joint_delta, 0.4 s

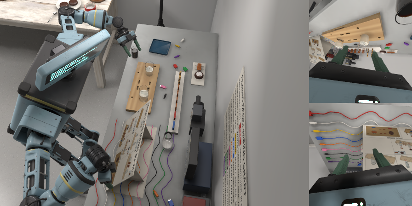R joints 87 76 -38 129 94 -106 34, 390 -366 236, 13 2 -99, -25 97 -1, 72. L joints 121 123 -104 115 126 -52 -64, 327 514 145, 58 -47 -67, 63 78 0, 72. Torso joints 401. Base. Camera 629 -853 1492, -7 59 -80, 99 15 2

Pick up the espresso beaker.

R499499499500499500500500 L528543462355552437375500 B500500500
